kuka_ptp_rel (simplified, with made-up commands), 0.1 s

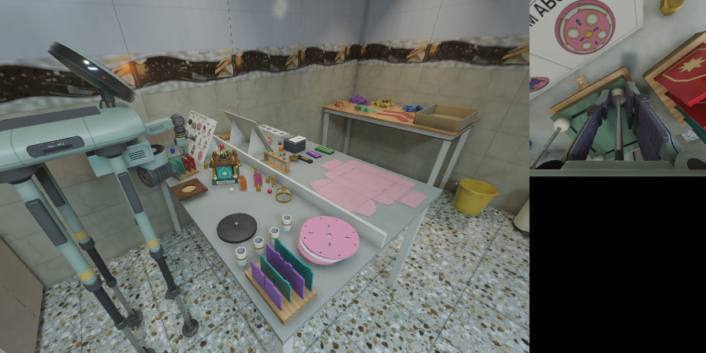R joints -112 99 79 114 77 96 28, 486 350 55, 0 0 -100, -53 -85 0, 22. Torso joints 574. Base. Camera 72 -1001 663, 53 68 -51, 77 -63 -4

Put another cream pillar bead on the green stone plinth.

PTP_REL {A1 -0.03, A2 0.00, A3 -0.01, A4 0.06, A5 0.01, A6 0.00, A7 -0.01}
GRIP(36.9)
